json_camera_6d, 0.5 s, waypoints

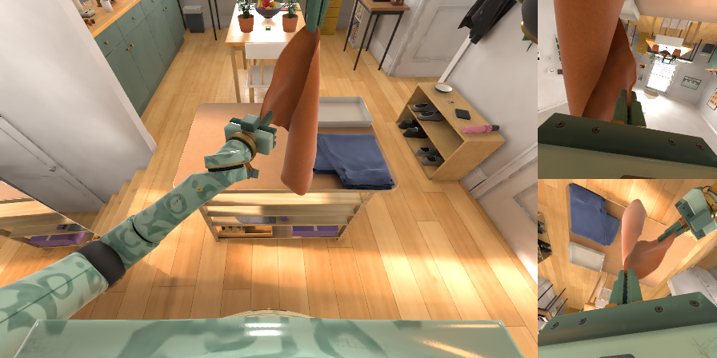R 87 -300 406, 1 36 93, -82 53 -20, 3. L -6 -164 553, 38 -67 63, -92 -30 24, 3. Base. Head 0 53. Camera 696, 0 -61 -80
{"right": {"position": [0.087, -0.300, 0.406], "rotation": [0.569, 0.764, -0.306, -0.822, 0.534, -0.198], "gripper": 0.003}, "left": {"position": [-0.006, -0.164, 0.553], "rotation": [-0.030, 0.675, 0.737, -0.925, -0.298, 0.236], "gripper": 0.003}, "base": [0.000, 0.000, 0.000], "head": [0.001, 0.919]}

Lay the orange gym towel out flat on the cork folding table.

{"right": {"position": [0.087, -0.300, 0.406], "rotation": [0.569, 0.764, -0.306, -0.823, 0.533, -0.198], "gripper": 0.006}, "left": {"position": [-0.005, -0.165, 0.552], "rotation": [-0.030, 0.674, 0.738, -0.925, -0.298, 0.236], "gripper": 0.001}, "base": [0.000, 0.000, 0.000], "head": [0.001, 0.918]}
